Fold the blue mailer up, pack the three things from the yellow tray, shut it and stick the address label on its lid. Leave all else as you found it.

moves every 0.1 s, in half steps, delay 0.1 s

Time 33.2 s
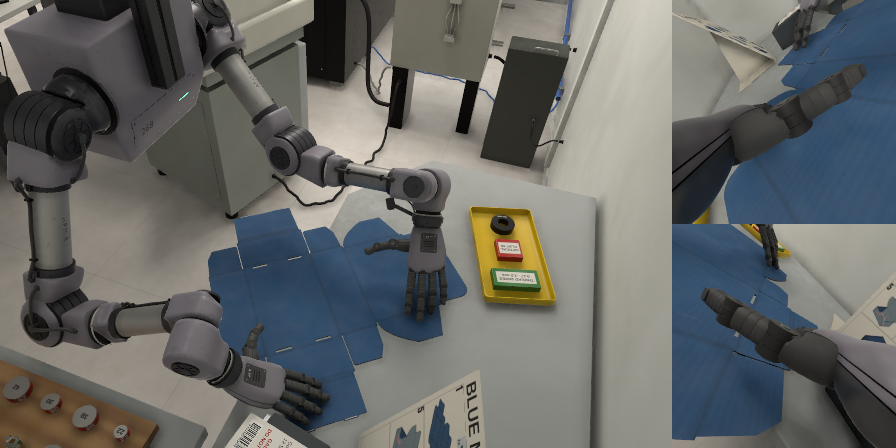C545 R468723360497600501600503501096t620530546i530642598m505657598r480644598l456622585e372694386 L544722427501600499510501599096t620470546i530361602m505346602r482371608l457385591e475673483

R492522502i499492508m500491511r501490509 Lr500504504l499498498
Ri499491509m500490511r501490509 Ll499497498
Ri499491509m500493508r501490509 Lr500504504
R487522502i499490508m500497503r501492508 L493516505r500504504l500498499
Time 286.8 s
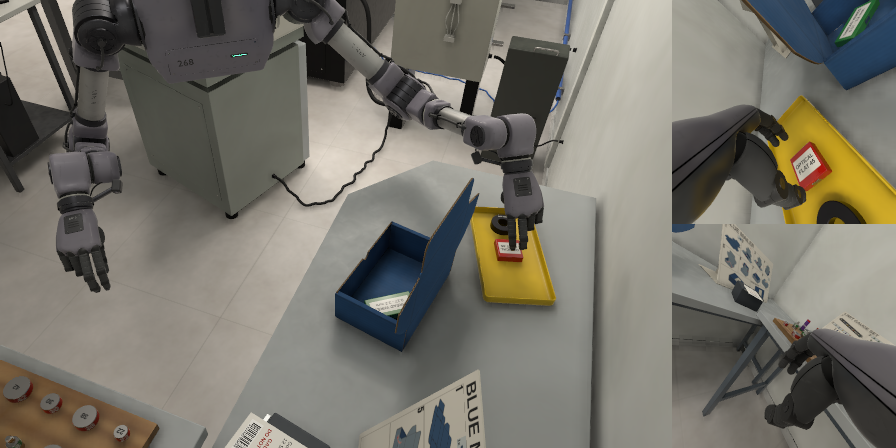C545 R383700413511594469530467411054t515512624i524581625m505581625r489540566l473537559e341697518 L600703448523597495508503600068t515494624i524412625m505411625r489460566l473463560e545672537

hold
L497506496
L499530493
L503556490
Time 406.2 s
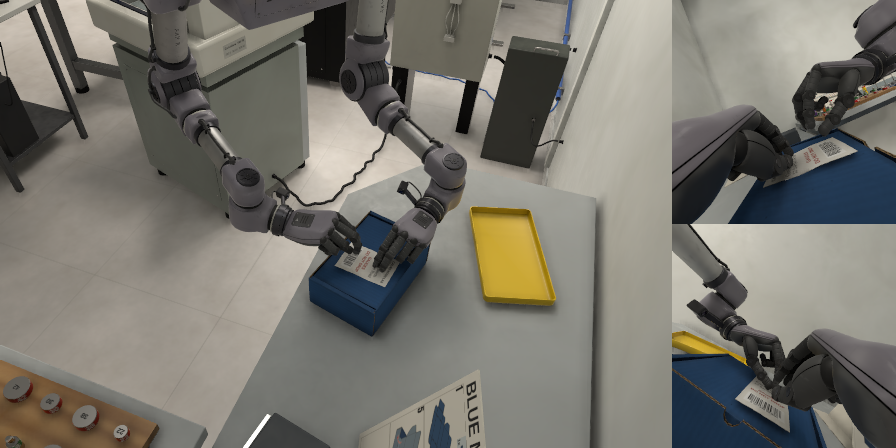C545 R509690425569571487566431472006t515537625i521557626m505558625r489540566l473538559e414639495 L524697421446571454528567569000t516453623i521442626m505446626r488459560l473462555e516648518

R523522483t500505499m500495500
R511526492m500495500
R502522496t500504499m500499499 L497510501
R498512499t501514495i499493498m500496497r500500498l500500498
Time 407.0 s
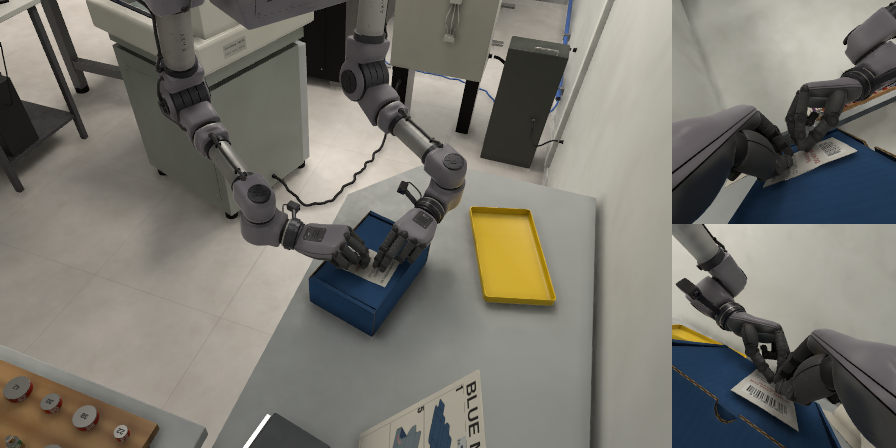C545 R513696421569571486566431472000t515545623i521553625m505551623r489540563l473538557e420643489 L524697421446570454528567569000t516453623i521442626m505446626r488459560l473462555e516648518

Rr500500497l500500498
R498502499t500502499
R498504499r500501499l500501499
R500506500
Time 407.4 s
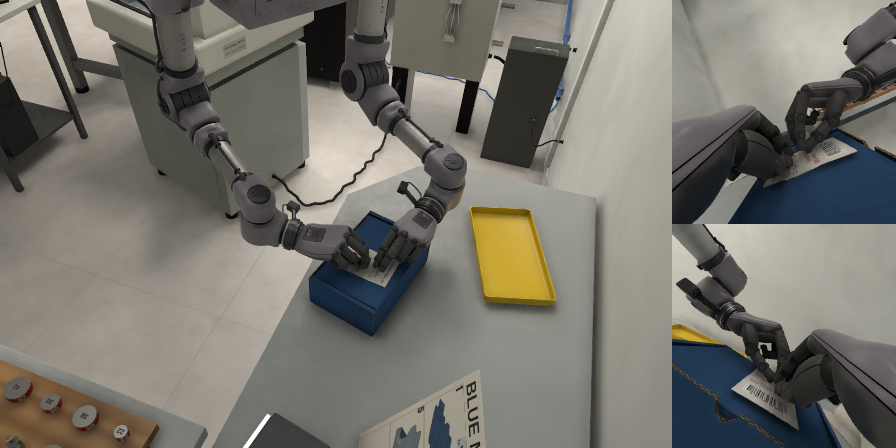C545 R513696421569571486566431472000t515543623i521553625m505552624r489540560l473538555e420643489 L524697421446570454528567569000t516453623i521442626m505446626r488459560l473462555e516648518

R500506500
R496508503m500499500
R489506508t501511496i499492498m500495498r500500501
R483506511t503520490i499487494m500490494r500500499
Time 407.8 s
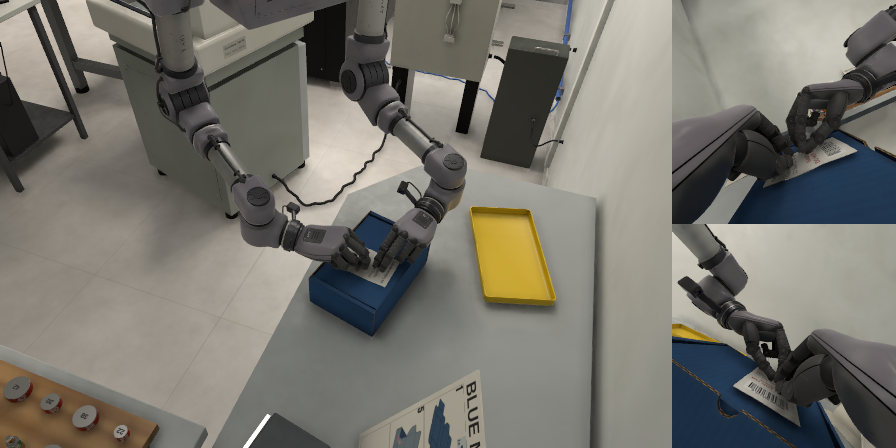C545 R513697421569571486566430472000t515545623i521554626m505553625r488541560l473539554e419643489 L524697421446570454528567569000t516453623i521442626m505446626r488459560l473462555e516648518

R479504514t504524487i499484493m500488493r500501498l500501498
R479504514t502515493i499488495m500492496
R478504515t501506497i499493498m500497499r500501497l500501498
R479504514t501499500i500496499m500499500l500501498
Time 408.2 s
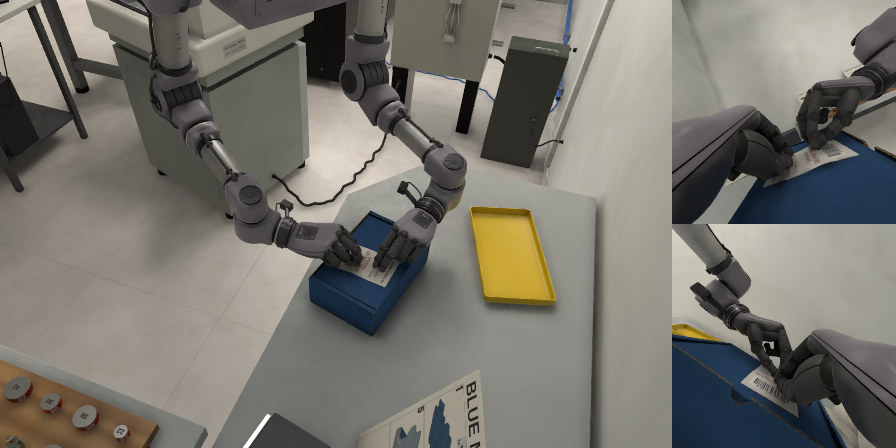C545 R509697424569571486566430472000t514548622i521554626m505552624r488542558l472540553e416641490 L524697421446570454528567569000t516453623i521442626m505446626r488459560l473462555e516648518

R480504512t501500500r500500499l500500499
R485504510t501502500i500494498r500499502l500499502
R493504505t501504499m500498499r500499503 L497508501
Rt501505499i499493498m500497499r500499503l500499503
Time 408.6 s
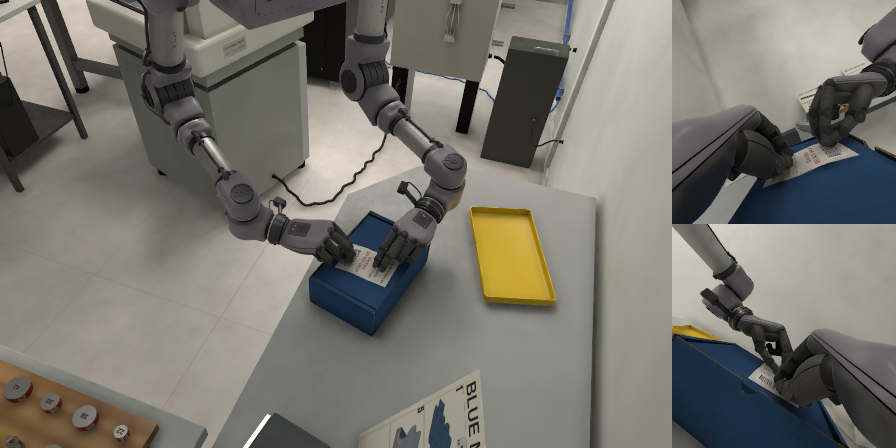C545 R506698427569571486566430472000t515547622i521554626m505552625r488542558l472539553e412640491 L524697421446570454528567569000t516453623i521442626m505446626r489459560l473462555e516648518

Rt501506498i499492497m500496498
Rt501507498i499491497
Rt502508497i499490496m500495497
Rt501505498i499492497m500497498r500501498l500501498
R500504500t500498500i500496498m500501500
R500506500i500496499r500500499
Rt500497500r500499501l500499500
R498506499t501507497i499491497m500494498r500499502l500499501
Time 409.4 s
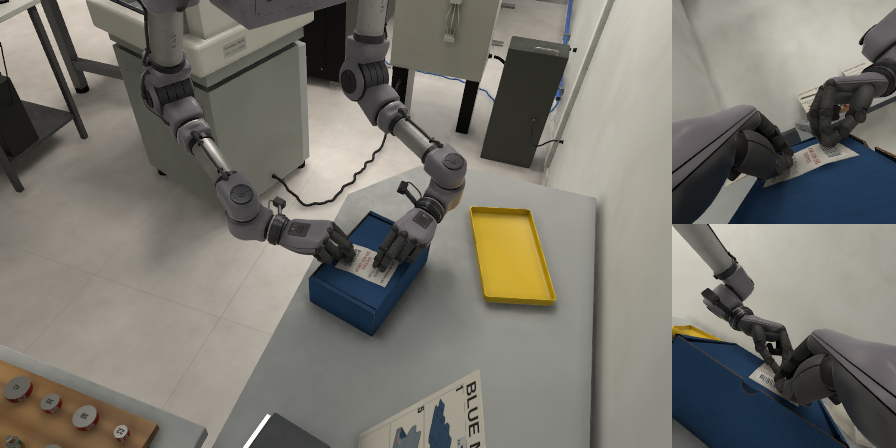C545 R506698427569571487566430472000t515548622i521556626m505554625r488542558l472540553e411640491 L524697421446571454528567569000t516453623i521442626m505446626r489459560l473462555e516648518

R503506499t502513494i499487495m500491496r500500501
R511506497t501511495i499489495m500492496r500501500
R516506495t501505498i499492497m500496498 L499510502
R519506494t501501500i500495498m500499500
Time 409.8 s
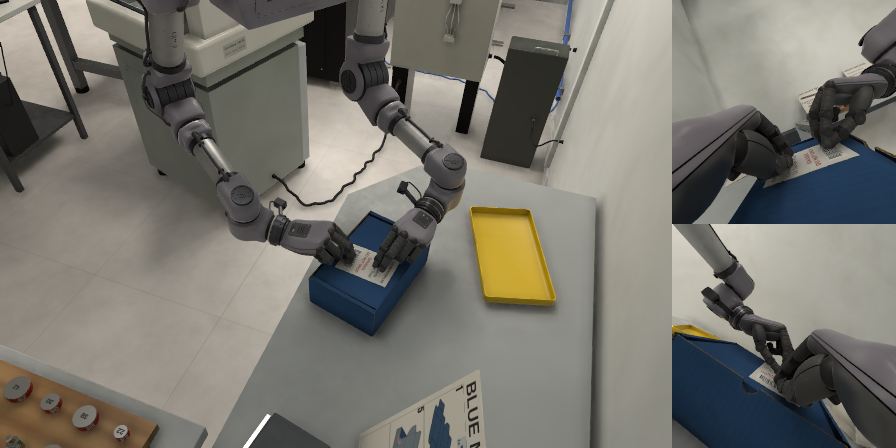C545 R506698426569571486566430472000t514548621i521554626m505552624r488541560l473539554e412640491 L524697421446571454528567569000t516453623i521442626m505446626r489459560l473462555e516648518

R521506495r500499502l500500501
R521508495501500503500l500500502
R513508500t501501501i499493498r500499502
R500508509
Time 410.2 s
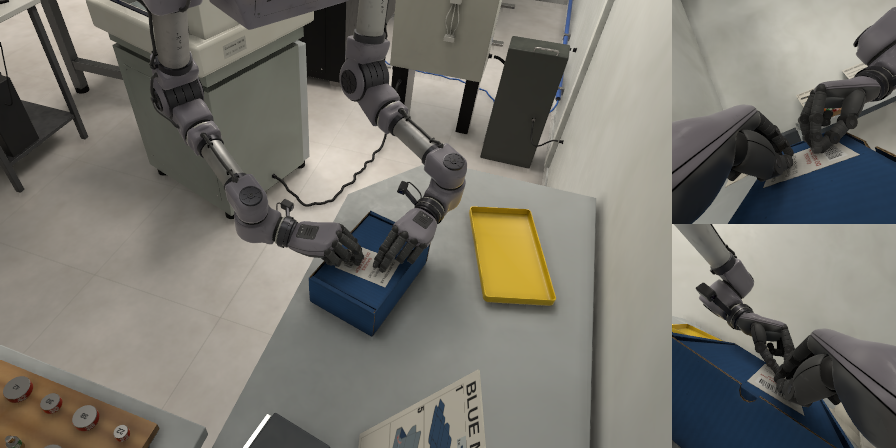C545 R510698425569571486566431472000t515548621i521555626m505553624r488541561l473539555e417641491 L524697421446570453528567569000t516453623i521442626m505446626r489459560l473462555e516648518

R489508517r500500501
R485506519
R485508519
R483508518
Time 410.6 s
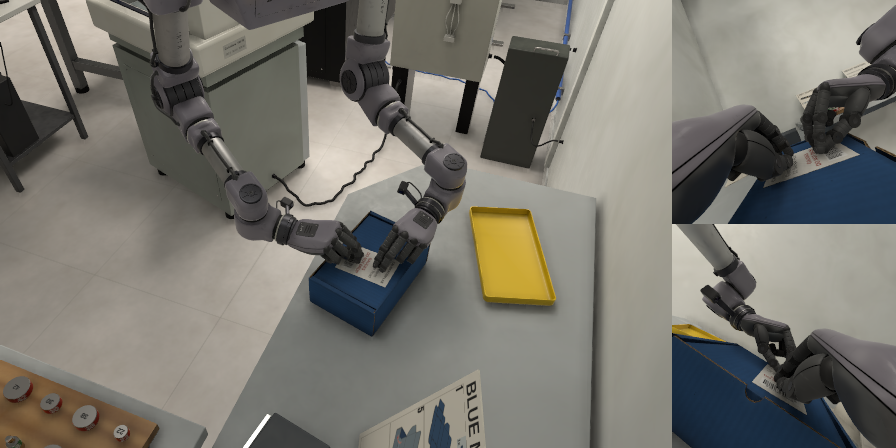C545 R509698427569571486566431472000t515550622i521556627m505554625r489541562l473539556e416640493 L524697421446570454528567569000t516453623i521442626m505446626r488459560l473462555e516648518

R487508516
hold
hold
hold
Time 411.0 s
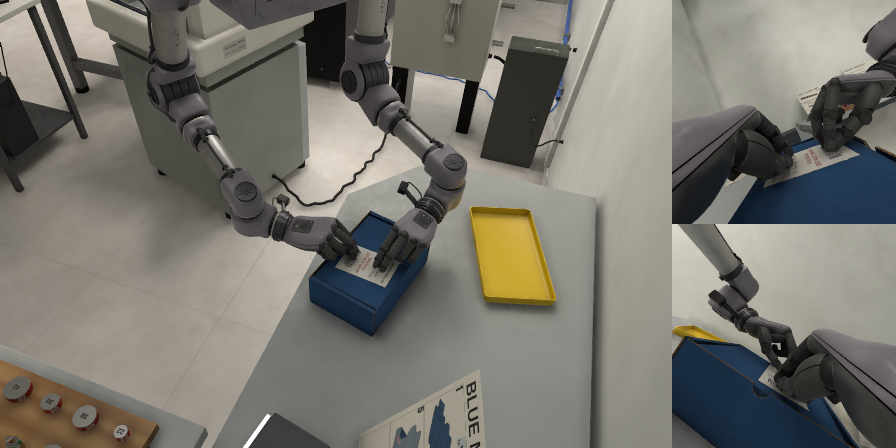C545 R507699429569571486566431472000t515550622i521557627m505555626r489541562l473539556e414639494 L524697421446570454528567569000t516453623i521442626m505446626r488459560l473462555e516648518

L502508501
R495508504 L507508499
L514506499
R498508504 L516506500
L516506500
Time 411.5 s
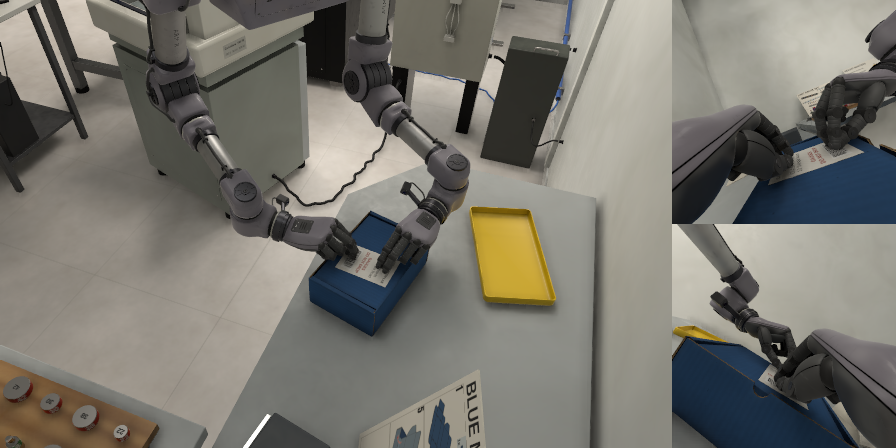C545 R507699429569571486566431472000t515550622i521557627m505555626r489541562l473539556e414639494 L526697420446571454528567569000t516453623i521442626m505445627r489459560l473462555e518648518

L513506500
hold
L500506504
L493506508
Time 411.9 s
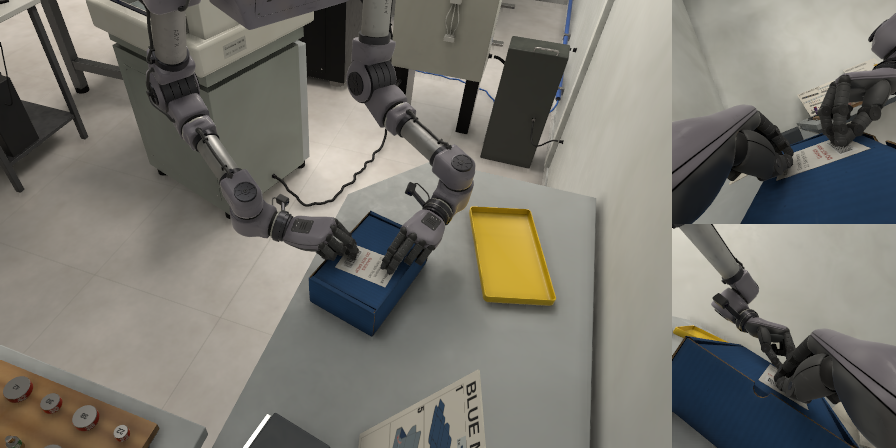C545 R507699429569571486566431472000t515550622i521557627m505555626r489541562l473539556e414639494 L528697420446570454528567569000t516453623i521442626m505444627r489459560l473462555e520648517

L484506512m500504498
L476506514
L473508515
L473508515
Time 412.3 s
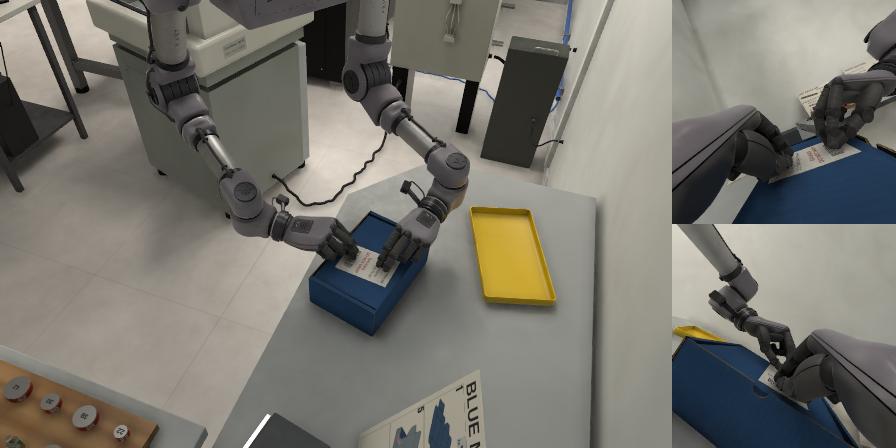C545 R507699429569571486566431472000t515550622i521557627m505555626r489541562l473539556e413639494 L525697421447571454528567569000t516453623i521442626m505445626r488459560l473462555e518648519

L475506516
L475506516
L473506515
L480506512
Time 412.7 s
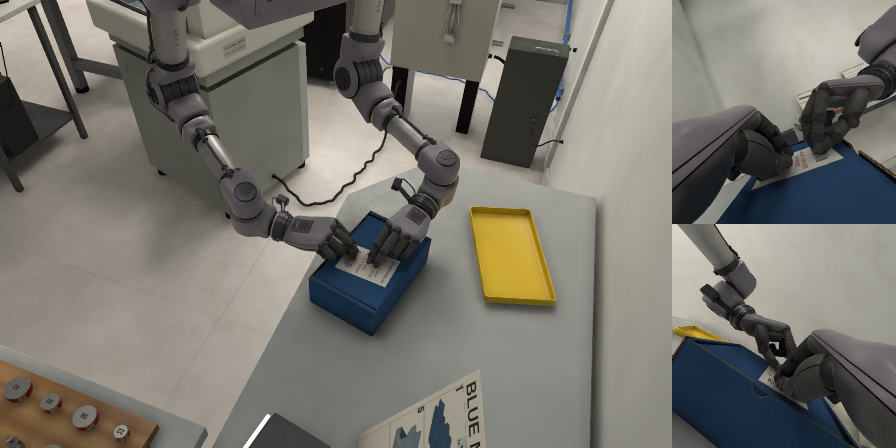C545 R507699429569571486566431472000t515550622i521557627m505555626r489541562l473539556e413639494 L520698424447571454528566569000t516453623i521442626m505445626r489459560l473462555e513648521

L489506508
hold
hold
R492486507t500494502i500496499m500501500l500499501 L499484502t500501500i500501499m500501499
R485466510t499472506i502517502m500515503r500499502l500499502 L505462503t500501500i500501500m500501500
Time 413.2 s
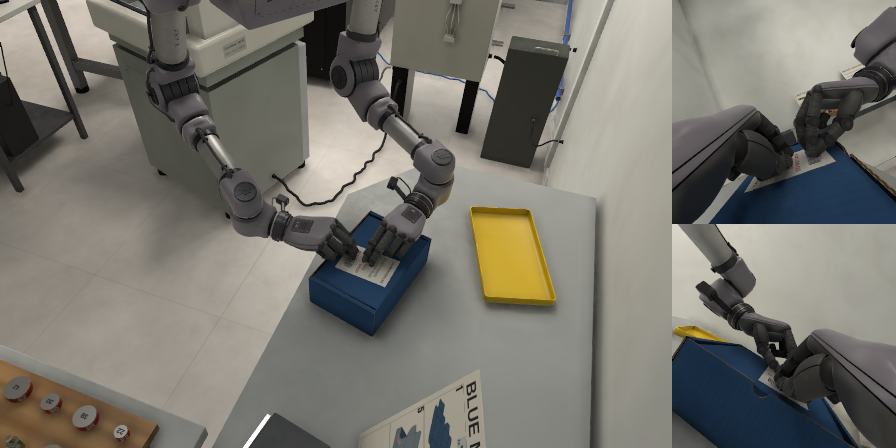C545 R507699430569571486566431472000t515550622i521557627m505555626r489541562l473539556e413639494 L518698425447571454528567569000t516453623i521442626m505445626r488459560l473462555e511648522

R475454504t499454504i504540501m500544502r500499503l500499503 L516452509t500504500i500498500m500497500r500500502l500500502
R466452495t501448499i504545498m500547499r500499504l500500503 L529454518t500509501i500495500m500494500r500501504l500501503
R454454488t501462495i503531496m500534497r500500502 L536456531t499513501i501493499m500491499r500501504l500501504
R449458486t501479495i502515496m500515497 L539458537500498500500t499514501i501491499m500490499r500501503
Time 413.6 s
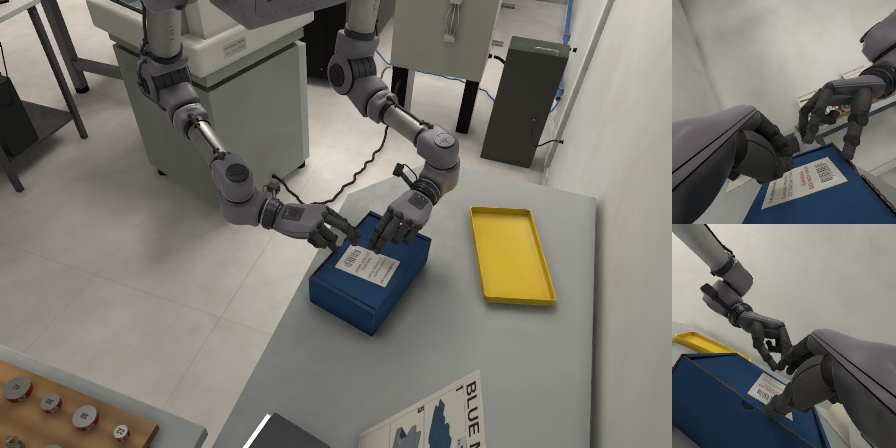C545 R501690430568572487567431472068t514508627i524590628m505591628r489540565l473538559e407636498 L522688427447571454528566570000t516457623i522441626m505444626r489459562l473462556e510648525

R447460485t500492498m500505499 L541458538t500514501i501490500m500490500r500500502
R451462485 L538460535t500513500i501489500m500489500l500500501
R471476491 L524476522t500513500i501489500m500489500
Lt500512500i501489500m500489500
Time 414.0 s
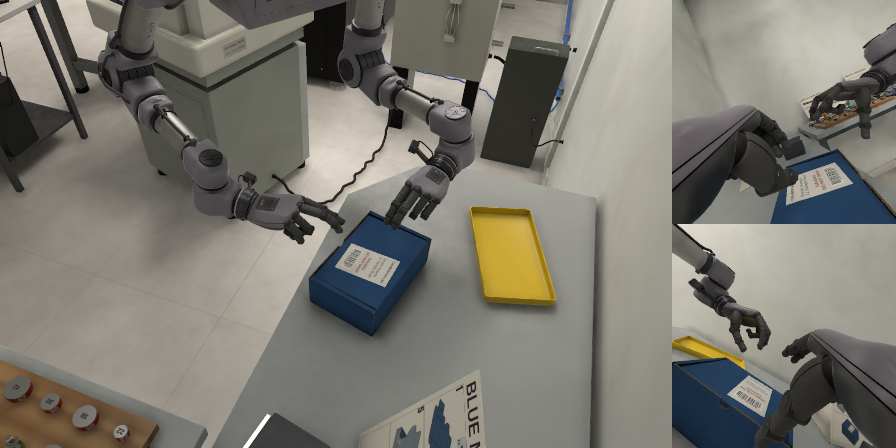C545 R490681427568572487567431472096t515488623i526605624m505606625r489540566l473538560e390629491 L531679435447571454528566570029t515474624i523429625m505431625r489460566l473463559e516648535

Lt500512500i501489500m500489500
Lt500512500i501489500m500489500
Lt500512500i501489500m500489500
Lt500512500i501489500m500489500
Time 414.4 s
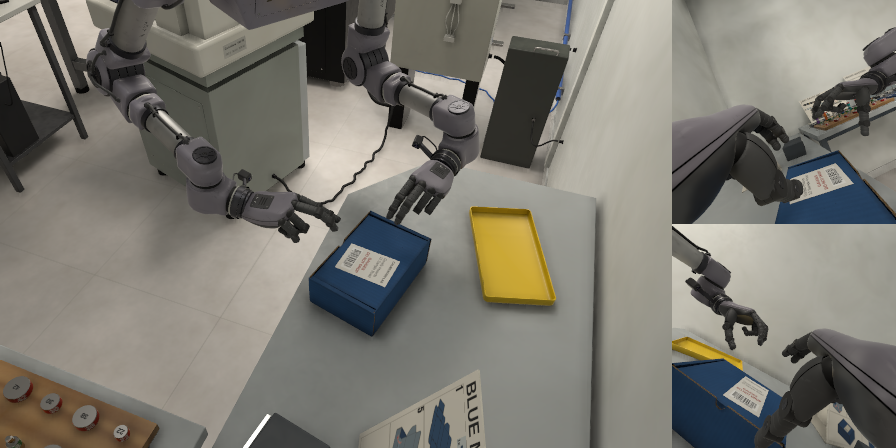C545 R489680427568572487567431472096t515487623i526605624m505606625r489540566l473538560e388628490 L532678436447571454528566570058t515489624i524415625m505417625r489460566l473463559e518648537

Lt500511500i501489500m500489500
Lt500511500i501489500m500489500
Lt500511499m500489500
Lt500509499i500496500m500490500
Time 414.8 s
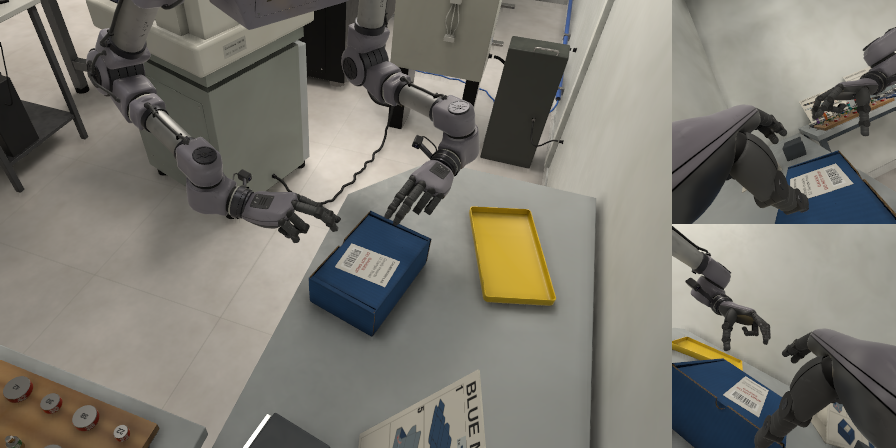C545 R489680427568572487567431472096t515487623i526605624m505606625r489540566l473538560e388628490 L532678436447571454527566570087t515503624i525400625m505403625r489460566l473463559e518648536

Li500498499m500494500
hold
hold
hold
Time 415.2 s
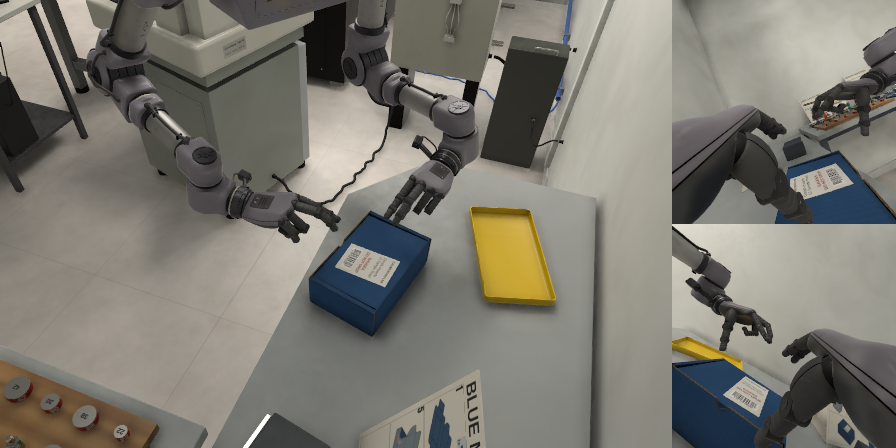C545 R489680427568572487567431472096t515487623i526605624m505606625r489540566l473538560e388628490 L532678436447571454528566570096t515512623i526398626m505394625r489460566l473463559e518648536

hold
hold
hold
hold
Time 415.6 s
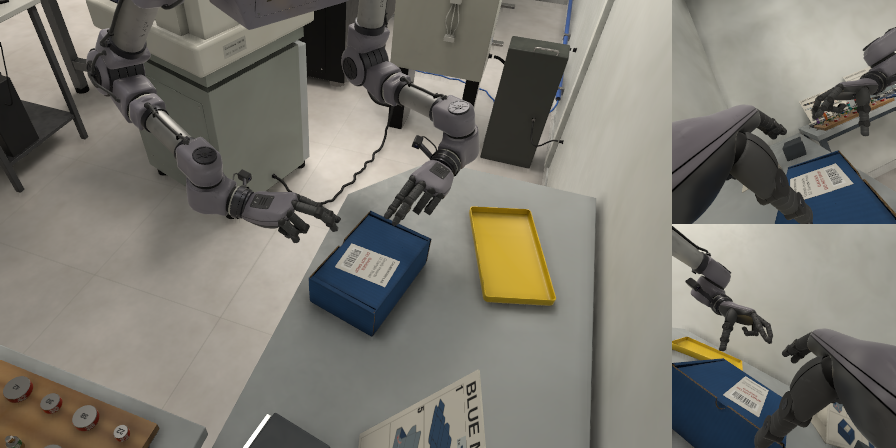C545 R489680427568572487567431472096t515487623i526605624m505606625r489540566l473538560e388628490 L532678436447571454528566570096t515512623i525399626m505394625r489460566l473463559e518648536

hold
hold
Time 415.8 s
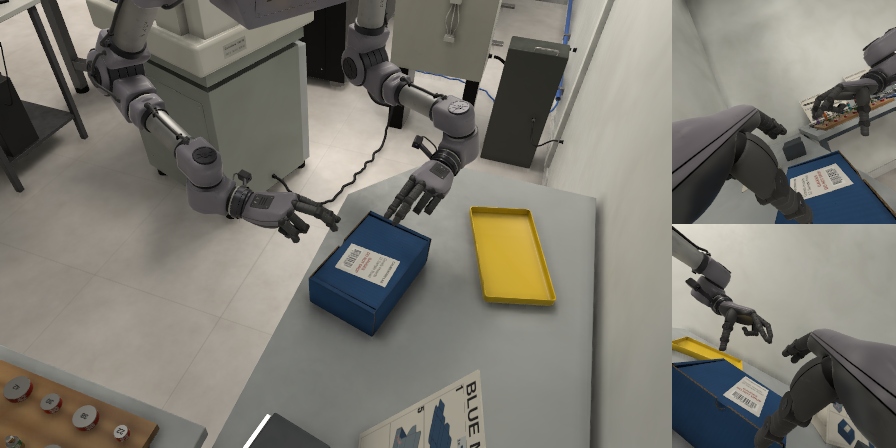C545 R489680427568572487567431472096t515487623i526605624m505606625r489540566l473538560e388628490 L532678436447571454527566570096t515512623i525399626m505394625r489460566l473463559e518648536

hold
hold
hold
hold
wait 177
done
